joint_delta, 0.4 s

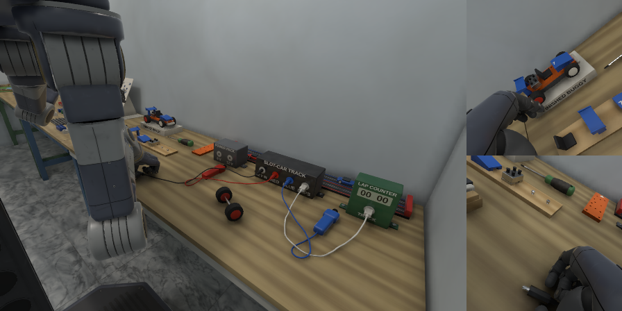R joints -77 -7 16 109 -19 -68 57, 297 85 -4, -5 26 -96, 98 20 0, 14, tips 17 27 106, 17 68 107, 6 43 74, -10 40 66, -22 40 59. L joints 79 53 -36 85 55 -94 -25, 426 539 196, 0 0 -100, -100 0 0, 96, tips 15 12 123, 21 -106 124, 4 -106 125, -13 -107 122, -28 -104 102. Torso joints 584. Base. Camera -59 -620 414, 72 56 -41, 62 -78 4

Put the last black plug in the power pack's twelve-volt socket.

R500500500498499501501492t500504500i500492501m500500499r500500500l500500500 L500500500499500500500500 B500500500
